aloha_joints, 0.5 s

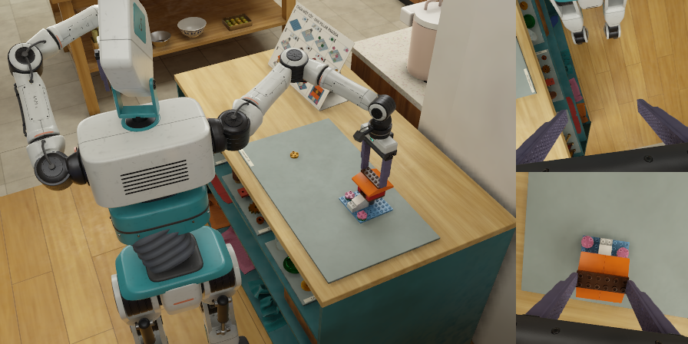R joints 105 49 88 97 82 80 117, -2 -672 937, 0 -1 -100, 99 14 0, 89. L joints 128 6 -100 72 -53 97 -116, 440 -3 1171, 0 0 -100, 0 100 0, 128. Torso joints 370. Base. Camera -1179 69 2165, 71 -22 -67, -32 -95 -3
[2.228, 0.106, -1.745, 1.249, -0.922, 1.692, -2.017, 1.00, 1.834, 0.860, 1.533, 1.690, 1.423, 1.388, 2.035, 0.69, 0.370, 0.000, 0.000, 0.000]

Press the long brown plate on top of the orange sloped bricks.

[2.230, 0.099, -1.744, 1.240, -0.921, 1.697, -2.018, 1.00, 1.833, 0.863, 1.548, 1.694, 1.427, 1.376, 2.030, 0.62, 0.369, 0.000, 0.000, 0.000]
